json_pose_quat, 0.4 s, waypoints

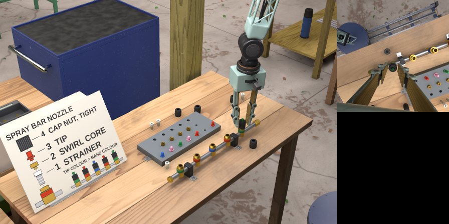R 644 61 109, 0 0 -100, 96 29 0, 39. Base. Camera 890 1667 1248, 3 -82 -57, -100 -4 0
{"arm": {"position": [0.644, 0.061, 0.109], "rotation": [0.001, -0.594, -0.805, -0.001], "gripper": 0.039}, "base": [0.000, 0.000, 0.000]}

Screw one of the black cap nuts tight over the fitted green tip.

{"arm": {"rotation": [0.000, -0.598, -0.802, -0.002], "gripper": 0.020}}
